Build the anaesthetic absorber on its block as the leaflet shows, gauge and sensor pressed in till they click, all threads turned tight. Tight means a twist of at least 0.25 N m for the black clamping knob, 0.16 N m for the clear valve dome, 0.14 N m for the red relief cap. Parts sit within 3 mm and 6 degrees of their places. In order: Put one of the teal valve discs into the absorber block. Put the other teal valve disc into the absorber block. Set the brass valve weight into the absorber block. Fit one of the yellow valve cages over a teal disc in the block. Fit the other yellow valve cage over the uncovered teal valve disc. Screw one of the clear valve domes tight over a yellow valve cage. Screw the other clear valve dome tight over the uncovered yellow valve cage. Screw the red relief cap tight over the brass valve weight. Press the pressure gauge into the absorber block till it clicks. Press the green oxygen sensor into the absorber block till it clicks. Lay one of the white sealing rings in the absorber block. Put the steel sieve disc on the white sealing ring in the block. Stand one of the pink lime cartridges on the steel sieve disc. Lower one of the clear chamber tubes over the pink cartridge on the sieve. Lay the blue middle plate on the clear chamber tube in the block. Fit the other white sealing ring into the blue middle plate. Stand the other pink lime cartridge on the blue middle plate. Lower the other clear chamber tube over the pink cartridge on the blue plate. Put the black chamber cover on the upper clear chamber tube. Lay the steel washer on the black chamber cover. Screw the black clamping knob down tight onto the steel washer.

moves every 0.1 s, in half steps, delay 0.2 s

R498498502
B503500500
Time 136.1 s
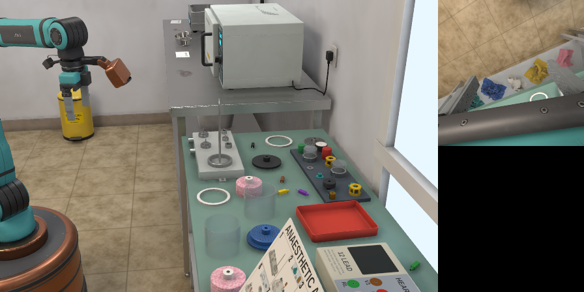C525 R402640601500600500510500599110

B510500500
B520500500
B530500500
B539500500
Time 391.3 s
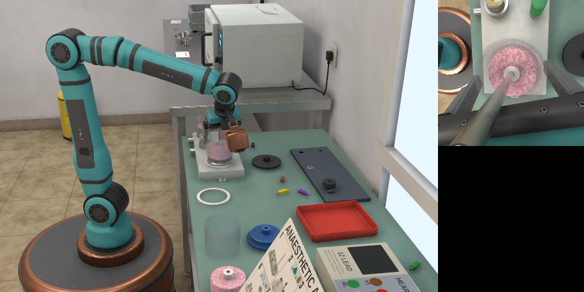C525 R505690661488593536594500533100

hold
R498500499
hold
hold
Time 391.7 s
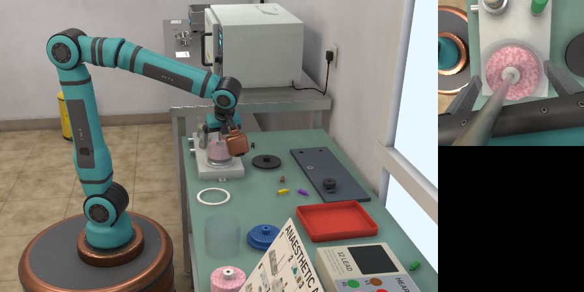C525 R505693661488593535594500533100

R498500501500500500510
hold
hold
hold
hold
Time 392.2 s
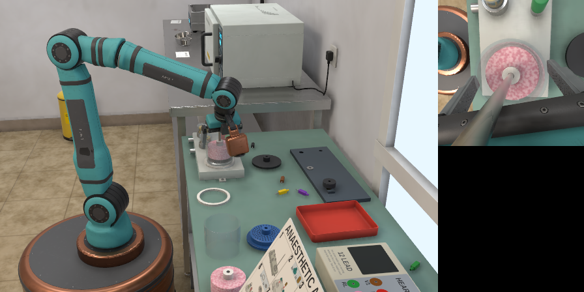C525 R505693662488593535594500533110

hold
R498486499
R498468499
R501452498
R506446493
R517444482
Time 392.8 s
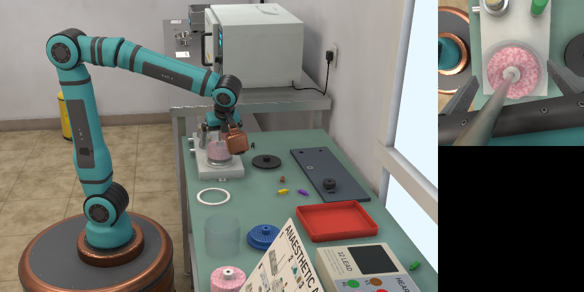C525 R505690661488593535594500533110

R534438466
R549434449
R559432436
R560442417
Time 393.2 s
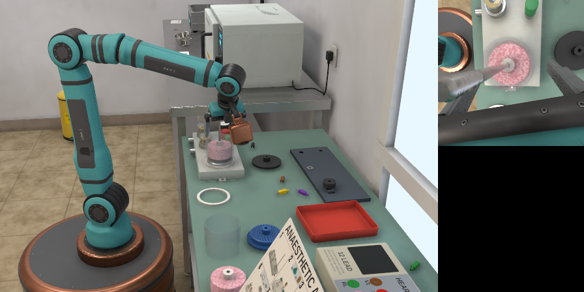C525 R509680657488593535594500533110

R561458394500498500500
R555482370
R546506353500496500500
R536522344500494500500
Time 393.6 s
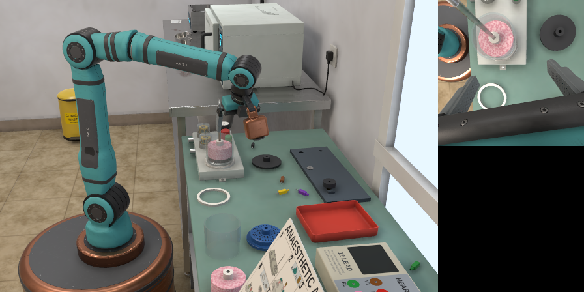C525 R520670642488593535594500533110

R531532342500492500500
R531534342498492499500
R531538342498492499500
R530540344498492499500
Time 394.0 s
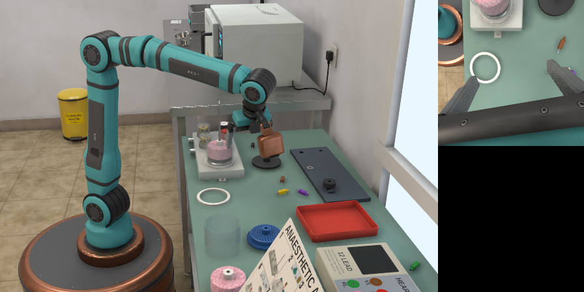C525 R527674614486592536593500537110

R528542345498492499500
R528544344497492501500
R525548345499492502500
R524552353500492500500
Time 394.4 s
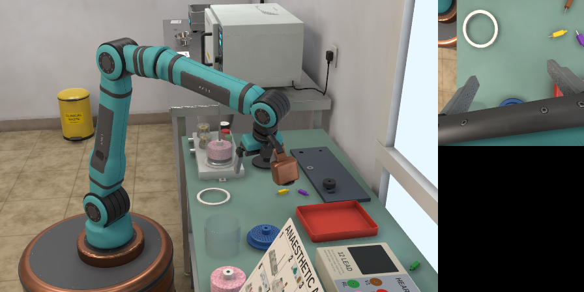C525 R533681586485593535591499541110

R520554368
R514558393498496499500
R509562421
R506560450
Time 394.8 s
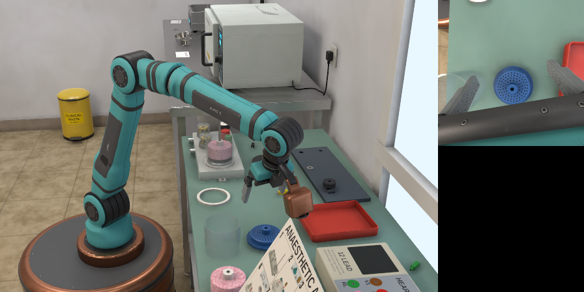C525 R537689563483592535590500544110

R504552476
R499534491
R499518497
hold
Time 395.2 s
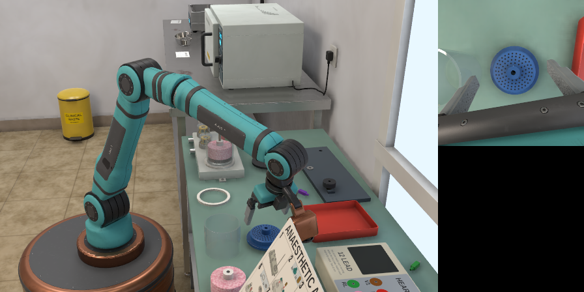C525 R539701552483593534589500545110

hold
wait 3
R498496504
hold
hold
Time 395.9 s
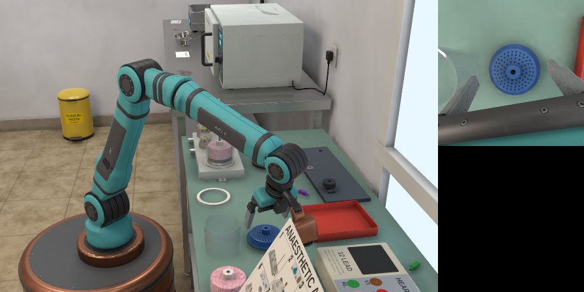C525 R539703551483593534589500545110

hold
R499516502500500500460
R502536501500500500460
R502544501500500500460
R499538502500500500460
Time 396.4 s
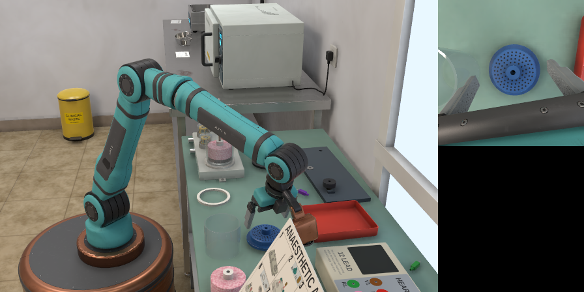C525 R539703552483593534589500545108

R497520501498500499473
R497508501
hold
R499498502500500500500
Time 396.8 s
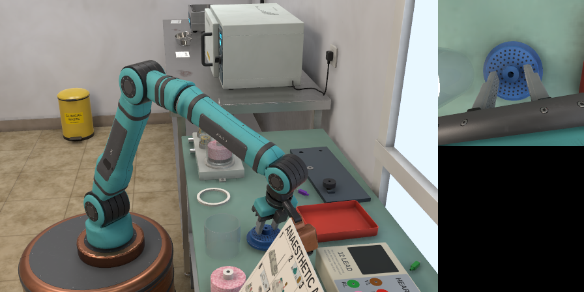C525 R539711551483593534589500545041

hold
R499498502500500500480
hold
hold
hold
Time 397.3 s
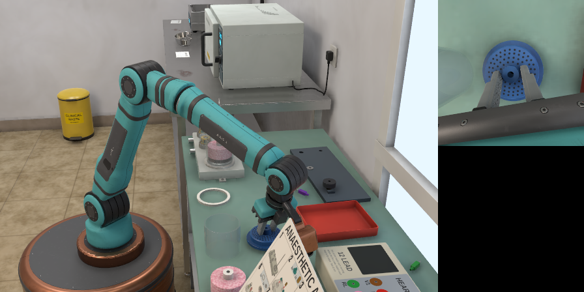C525 R539711551483593533589500545024

R498496504500500500497
hold
hold
R497496501
hold
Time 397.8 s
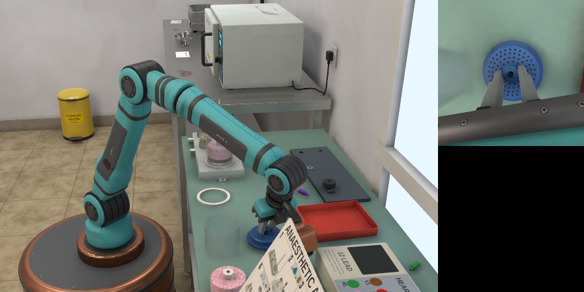C525 R539711552483593533589500545024

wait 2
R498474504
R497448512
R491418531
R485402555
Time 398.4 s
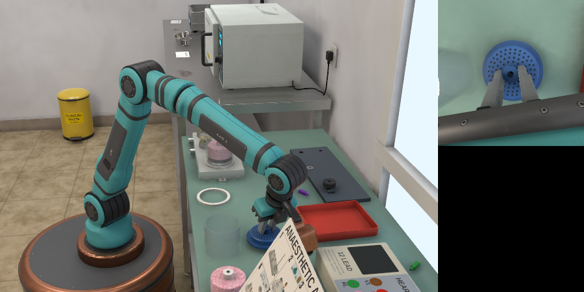C525 R539710552483593533589500545024

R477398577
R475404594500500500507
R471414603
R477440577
